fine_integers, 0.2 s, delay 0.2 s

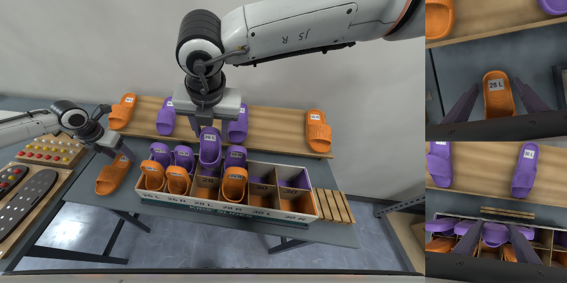R 448 5 226, 27 -4 -96, -15 -99 0, 60. L 503 362 32, 17 -3 -98, -18 -98 0, 81. Base. Head 0 50. Camera 148 0 551, 64 0 -77, 0 -100 0
44798,499,22564,30834,-2390,4332,6012,50335,36201,3204,30995,-2859,2711,8078,0,0,0,13,8727

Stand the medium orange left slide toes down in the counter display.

44795,287,19275,30573,-2284,4245,5928,50671,36137,2117,30984,-2883,2718,5978,-1,1,4,24,8731
